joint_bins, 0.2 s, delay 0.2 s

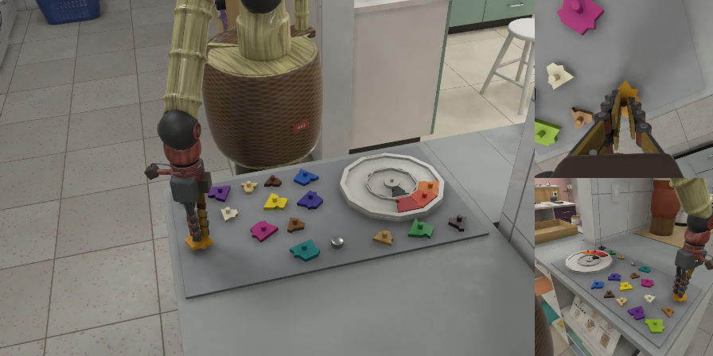R joints 50 40 23 77 0 40 -96, 460 -509 55, 1 0 -100, 71 -70 1, 10. Torso joints 316. Base. Camera 1355 -893 922, -67 44 -60, 58 81 -6

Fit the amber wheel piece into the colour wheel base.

118 117 131 139 128 125 144 13 128 128 128 128
